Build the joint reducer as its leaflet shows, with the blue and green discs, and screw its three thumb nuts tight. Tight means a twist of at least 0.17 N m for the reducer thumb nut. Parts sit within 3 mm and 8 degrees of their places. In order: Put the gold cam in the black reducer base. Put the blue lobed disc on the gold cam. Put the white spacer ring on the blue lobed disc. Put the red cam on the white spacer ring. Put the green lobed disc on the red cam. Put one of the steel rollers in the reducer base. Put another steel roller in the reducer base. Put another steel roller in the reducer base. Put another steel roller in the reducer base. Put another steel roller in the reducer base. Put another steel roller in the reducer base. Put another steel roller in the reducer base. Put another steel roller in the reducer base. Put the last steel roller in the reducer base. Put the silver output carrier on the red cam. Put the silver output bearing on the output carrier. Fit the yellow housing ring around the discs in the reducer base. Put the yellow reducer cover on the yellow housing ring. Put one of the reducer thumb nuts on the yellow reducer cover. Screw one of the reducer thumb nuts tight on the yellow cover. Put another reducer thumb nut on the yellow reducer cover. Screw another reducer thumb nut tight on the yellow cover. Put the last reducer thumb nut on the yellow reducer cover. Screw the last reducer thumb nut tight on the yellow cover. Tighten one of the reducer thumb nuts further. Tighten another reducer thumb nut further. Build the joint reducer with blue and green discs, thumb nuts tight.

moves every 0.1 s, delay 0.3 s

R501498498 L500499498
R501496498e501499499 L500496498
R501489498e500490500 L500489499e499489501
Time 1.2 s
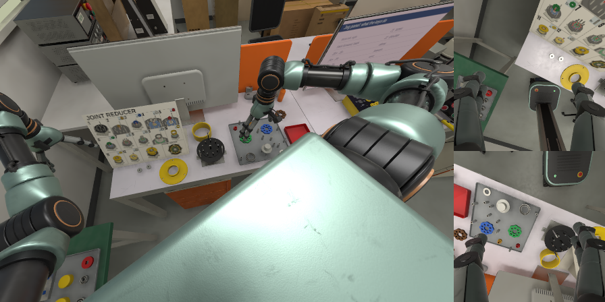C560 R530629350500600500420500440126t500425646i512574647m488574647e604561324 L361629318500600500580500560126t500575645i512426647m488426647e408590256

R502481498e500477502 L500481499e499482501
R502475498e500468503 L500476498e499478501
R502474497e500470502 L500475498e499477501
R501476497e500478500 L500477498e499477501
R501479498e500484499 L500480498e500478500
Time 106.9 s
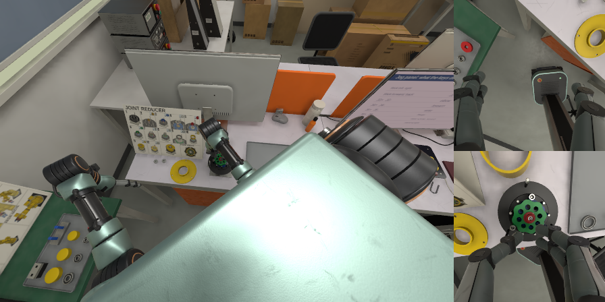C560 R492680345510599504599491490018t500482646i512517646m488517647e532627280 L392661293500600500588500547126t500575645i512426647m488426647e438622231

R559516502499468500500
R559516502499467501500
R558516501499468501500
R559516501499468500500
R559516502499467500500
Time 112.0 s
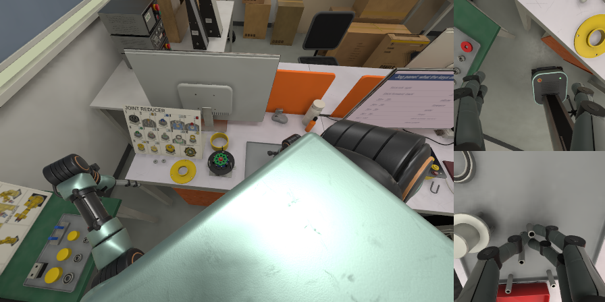C560 R570710349498600506507494600000t500492645i512513647m488505645e600604289 L392660293500600500588500547126t500575645i512426647m488426647e437622231

R444477502502497500500
R444477502501497500500
R446478502501497500500
R446477503502497500500
R445477503502497500500
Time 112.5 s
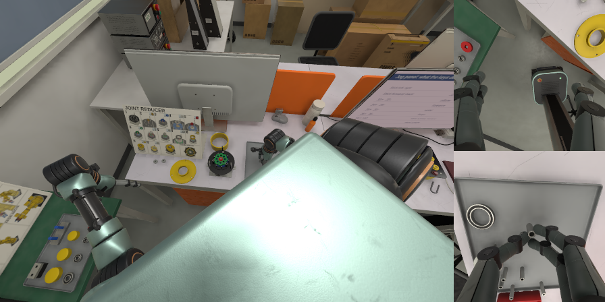C560 R545700351497600509501491600000t500492645i512513647m488505645e591612287 L392660293500600500588500547126t500575645i512426647m488426647e437622231

R445478502501497500500
R451482502501497500500
R458487502
R473496500501499500500
R485502499501498501500
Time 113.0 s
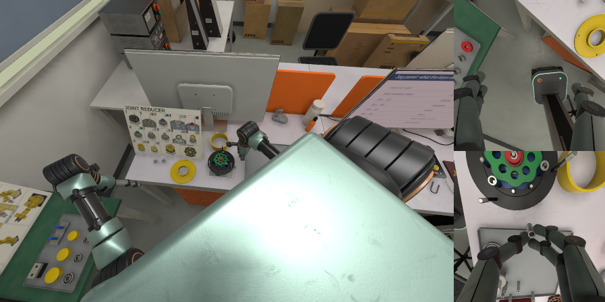C560 R516688353497599511496488599000t500492645i512513647m488505645e567624284 L392660293500600500588500547126t500575645i512426647m488426647e438622231

R495503499501499501500
hold
hold
hold
hold
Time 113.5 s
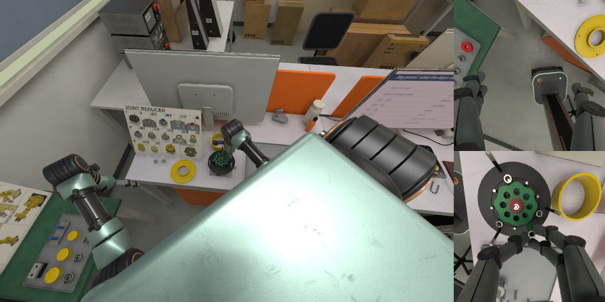C560 R502686354496599513493487599000t500492645i512513647m488505645e553628283 L392660293500600500588500547126t500575645i512426647m488426647e438622231

hold
R501499500
R502500500
hold
hold
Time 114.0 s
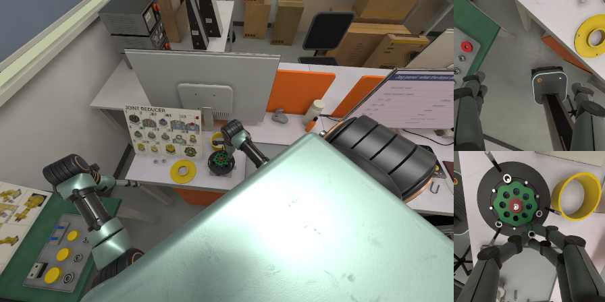C560 R502686354496599513493487599000t500492645i512513647m488505645e553628283 L392661293500600500588500547126t500575645i512426647m488426647e438622231

hold
Rt500504499i500492497
R500500499499500500500
R500501499
R500501499499500500500
R500501499
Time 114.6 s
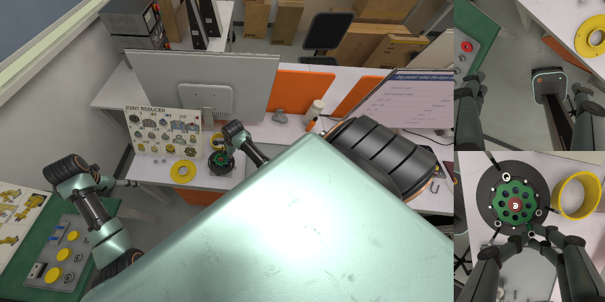C560 R503687354496599513493487599000t500492646i512513647m488505645e554628283 L392660293500600500588500547126t500575645i512426647m488426647e438622231

R499500499
hold
R499500499
R500502499
R500503499
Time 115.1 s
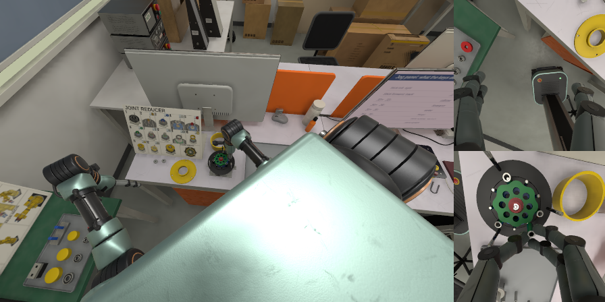C560 R502688354496599511493488599000t500492646i512513647m488504645e553628284 L392660293500600500588500547126t500575645i512426647m488426647e438622231

R500504499
R500504499
R500504499
R500504499
R500504499
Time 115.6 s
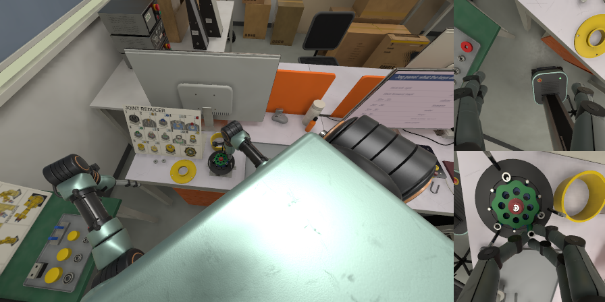C560 R502690354496599511493489599000t500492646i512513647m488504645e553628284 L392660293500600500588500547126t500575645i512426647m488426647e438622231

R500504500
R500503500
R500500499
hold
hold
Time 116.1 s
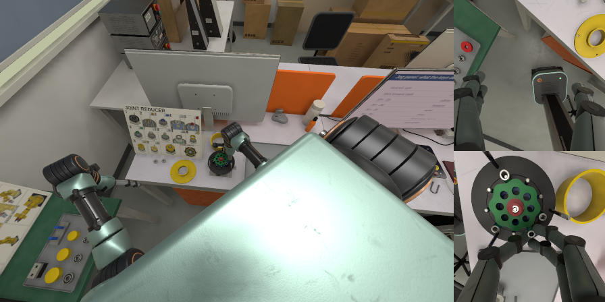C560 R502692354496599511493488599000t500492646i512513647m488504645e552628284 L392660293500600500588500547126t500575645i512426647m488426647e438622231

Rt500503498i500494498
Rt500501499i500498499
Rt500499500i500501500m500501500
Rt500498500i500502500m500503500
Rt500497500i500503500m500504500
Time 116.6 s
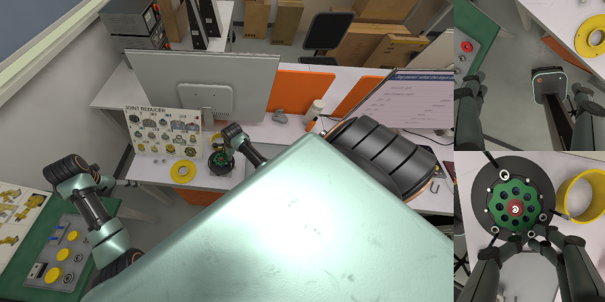C560 R502692354496599511493488599000t500492646i512513647m488504645e552628284 L392660293500600500588500547126t500575645i512426647m488426647e438622231

Rt500496500i500504500m500505500
Rt500493500i500504500m500507501
Rt500495500i500501500m500507502
Ri500498500
hold
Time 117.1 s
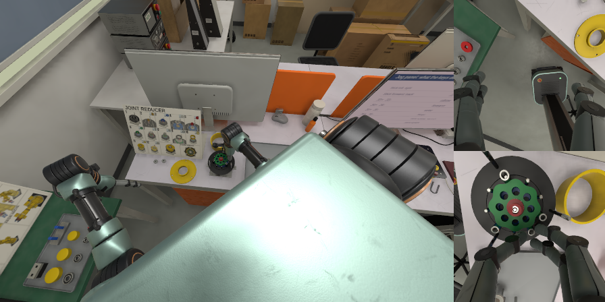C560 R502692354496599511493488599011t500486646i512518647m488510645e552628284 L392660293500600500588500547126t500575645i512426647m488426647e438622231

hold
Rm500501500
Ri500499500
R501498499
R501497499
R503494498
R508491497t500498500i500502500m500502500
R522492494500501500500
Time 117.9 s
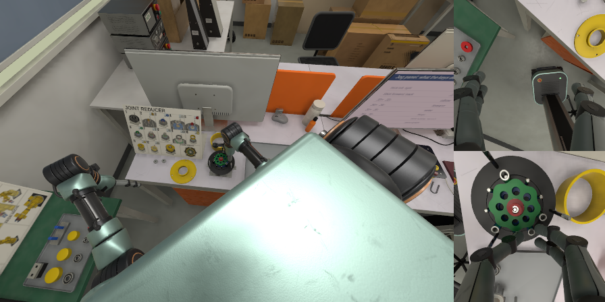C560 R502692354496599511493488599015t500483646i512516647m488515647e552628284 L392660293500600500588500547126t500575645i512426647m488426647e438622231

R536495490499502500500i500501500
R548500487499502500500
R556503485499503499500
R558504484499503500500
R558504484499503500500
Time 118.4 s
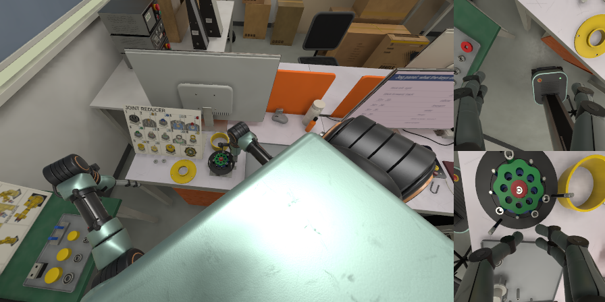C560 R513689351496599511495489599018t500482646i512517647m488517647e569624282 L392661293500600500588500547126t500575645i512426647m488426647e438622231

R557503484499503500500
R558503483498503500500
R559504483498503500500
R558504484499503500500
R557503484499502500500
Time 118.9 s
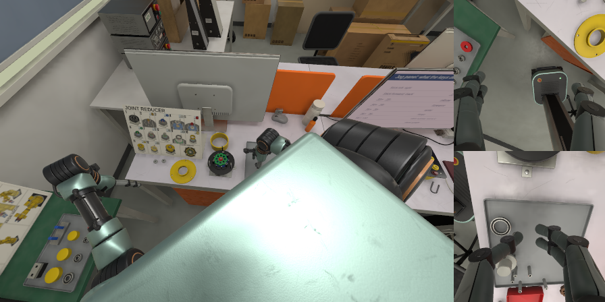C560 R541691344497600509500491600018t500482646i512517647m488517647e596609284 L392660293500600500588500547126t500575645i512426647m488426647e437622231

R555505484499502500500
R546511487499502499500
R535517490499502499500
R520517494
R508514496
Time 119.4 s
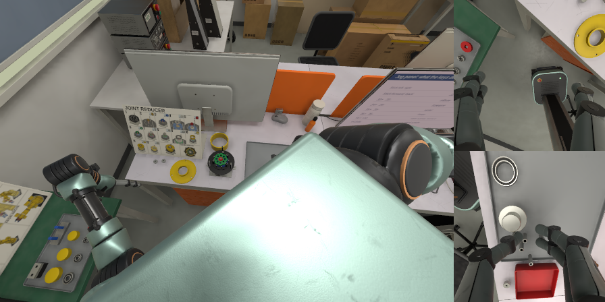C560 R572694335497600507505493600018t500482646i512517647m488517647e615578295 L391660293500600500588500547126t500575645i512426647m488426647e437622231

R501507498
hold
hold
R499499499
hold
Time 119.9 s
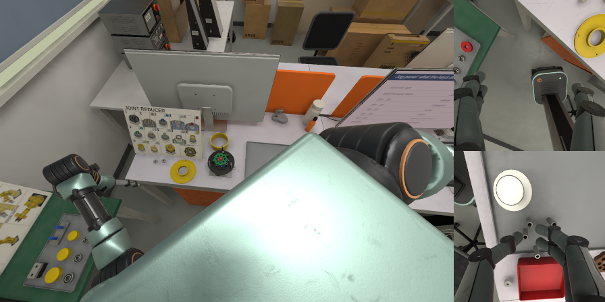C560 R583702333498600506507494600018t500482646i512517647m488517647e615582289 L391660293500600500588500547126t500575645i512426647m488426647e437622231

R499503499
R499508499
R499513500
R499516500
R499514499
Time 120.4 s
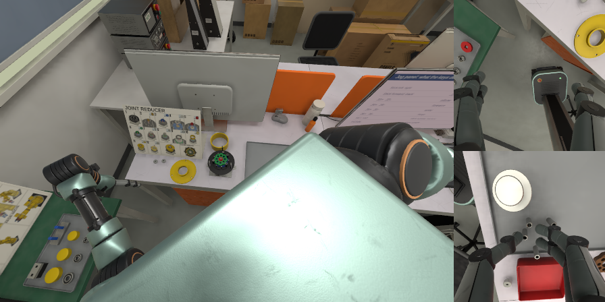C560 R582703333498600506507494600018t500482646i512517647m488517647e614584288 L391660293500600500588500547126t500575645i512426647m488426647e437622231

R499509498
hold
R500500499
hold
Rt500506500i500494500m500495500
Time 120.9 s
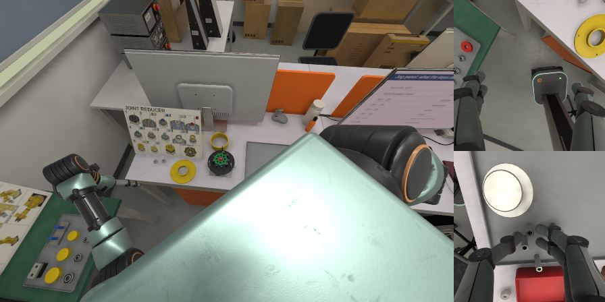C560 R582710333498600506507494600018t500482646i512517647m488517647e610593283 L391660293500600500588500547126t500575645i512426647m488426647e437622231

hold
R500500499t500506500i500494500m500495500
Rt500506500i500494500m500494500
Rt500506500i500494500m500495500
Rt500501499i500499499m500494499
Rt500502499i500496499m500497500
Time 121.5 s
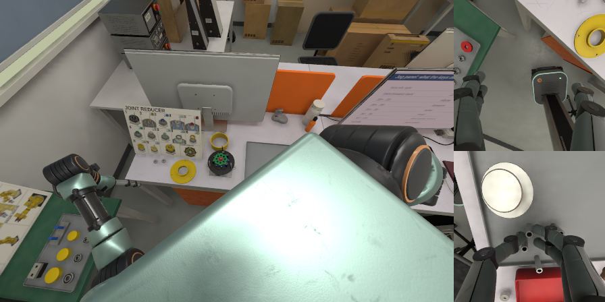C560 R582711333498600506507494600008t500487646i512512647m488513647e609594282 L391660293500600500588500547126t500575645i512426647m488426647e437622231

R500499499t500506498i500494498m500498499
Rt500508497i500492497m500498498
hold
hold
hold
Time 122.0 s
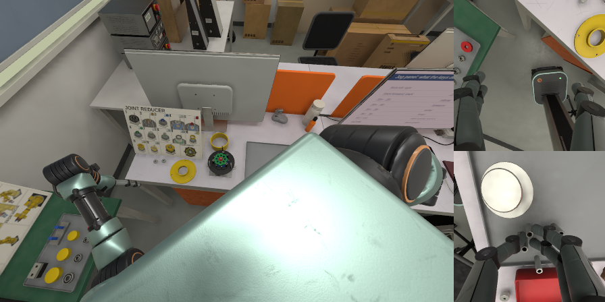C560 R582711333498600506507494600003t500489646i512511648m488507646e609594282 L392660293500600500588500547126t500575645i512426647m488426647e437622231

hold
hold
hold
R499498498
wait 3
R500493500
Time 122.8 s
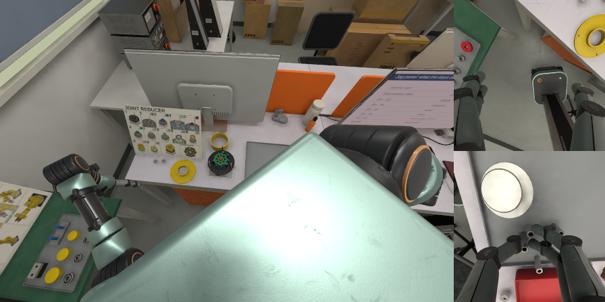C560 R582711333498600506507494600000t500491646i512511648m488505644e610594282 L392660293500600500588500547126t500575645i512426647m488426647e437622231

R500485500
R499473500
R496464499
R489465499500501501500
R483469499500502501500
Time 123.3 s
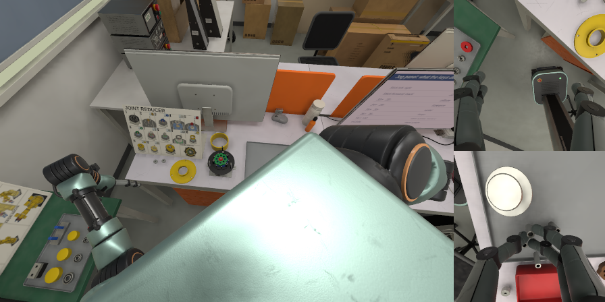C560 R582706333498600506507494600000t500491646i512511648m488505644e611590284 L391660293500600500588500547126t500575645i512426647m488426647e437622231

R482471500501503500500
R473473500500504500500
R457476500500507500500
R449480502501508500500
R447483502501508500500
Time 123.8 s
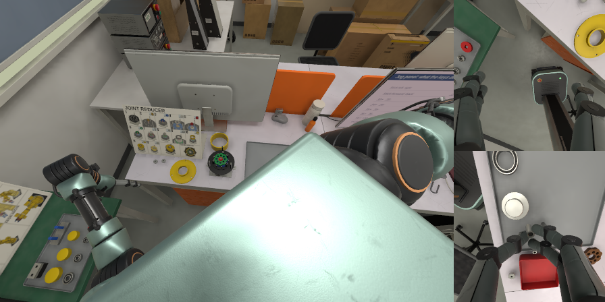C560 R574689333498600507510493599000t500491646i512511648m488505644e615567305 L391660293500600500588500547126t500575645i512426647m488426647e437622231

R446485501501508501500
R446487501501507501500
R445487503501507500500
R443487503501508500500
R444487502501508500500
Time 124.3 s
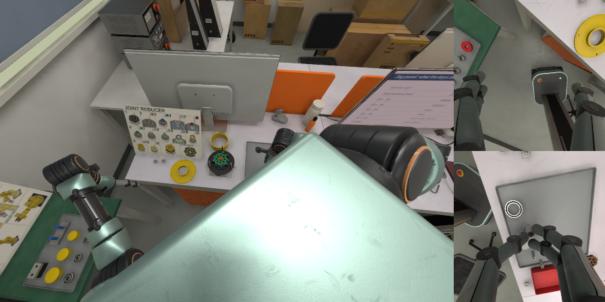C560 R547680335499600508524492597000t500491646i512511648m488505644e611587293 L391660293500600500588500547126t500575645i512426647m488426647e437622231

R443486501501508500500
R444486501501508499500
R443486502501508500500
R442490502500509500500t500505498i500491496
R447504502500509500500
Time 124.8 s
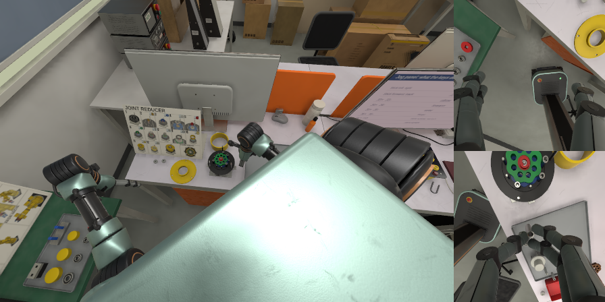C560 R516673337500600510538491592000t500491646i512511648m488505644e576622275 L392660293500600500588500547126t500575645i512426647m488426647e438622231

R453518502501507500500
R469529501501504500500
R486533500
R498527499
R501517499501500501500
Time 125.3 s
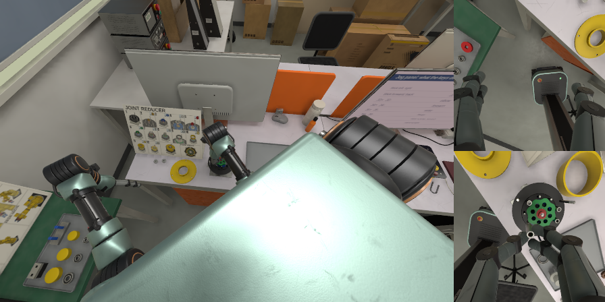C560 R488675339502600510551491586000t500491646i512511647m488505644e535628269 L392661293500600500588500547126t500575645i512426647m488426647e438622231

R502507499
hold
hold
hold
hold
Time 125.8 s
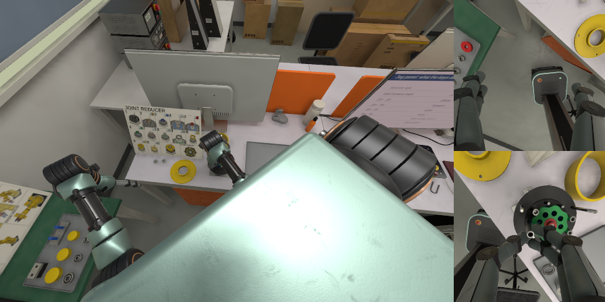C560 R486686339502599511551490585000t500491646i512511647m488505644e533628269 L392660293500600500588500547126t500575645i512426647m488426647e438622231

hold
R501499500
R501500500
hold
hold
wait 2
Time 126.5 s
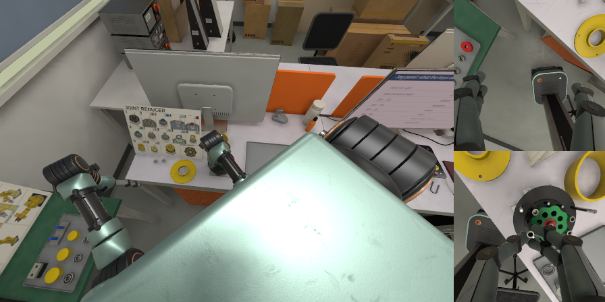C560 R486686339501599511551490585000t500491646i512511647m488505644e533628269 L392660293500600500588500547126t500575645i512426647m488426647e438622231

R501501499
R501502499
R501502499
R501501500
R501501501
hold
R500501500
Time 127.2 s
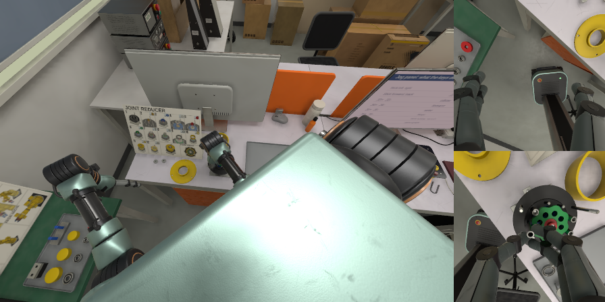C560 R486687339501599511551490585000t500491646i512511647m488505644e533628269 L392660293500600500588500547126t500575645i512426647m488426647e438622231

R500502500
R501503499
R501504499
R501505499
R500504500
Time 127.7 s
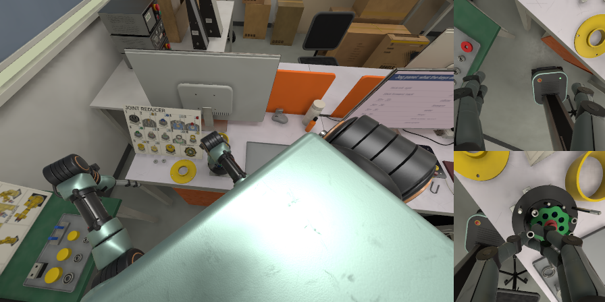C560 R486688339501599511551490585000t500491646i512511647m488505644e534628269 L392660293500600500588500547126t500575645i512426647m488426647e438622231

R500504500
R500504500
R501504499
R501503499
hold
